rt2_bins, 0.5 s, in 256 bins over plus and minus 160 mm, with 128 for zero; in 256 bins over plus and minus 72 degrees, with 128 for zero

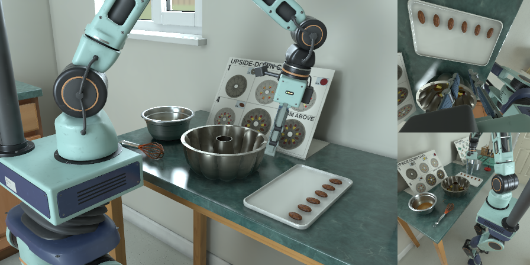R 383 -268 134, -5 21 -98, -90 -43 -5, 28. Base. Camera -386 -697 473, 71 62 -34, 66 -75 0

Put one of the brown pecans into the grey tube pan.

0 77 50 101 137 136 82 203 128 128 128
